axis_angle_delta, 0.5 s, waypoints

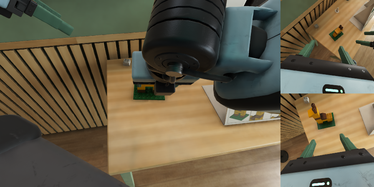R 448 94 195, 47 21 -86, 41 -91 0, 80. L 438 346 301, 58 -29 -76, -46 -89 -1, 80. Base. Camera 211 32 436, 59 27 -76, 42 -91 0

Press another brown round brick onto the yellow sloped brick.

right position: -2.0 -1.8 0.1; rotation: -0.66 0.71 -0.22 0.5
left position: 0.0 0.0 0.0; rotation: -0.03 0.81 -0.59 0.3
base: 0.0 0.0 0.0
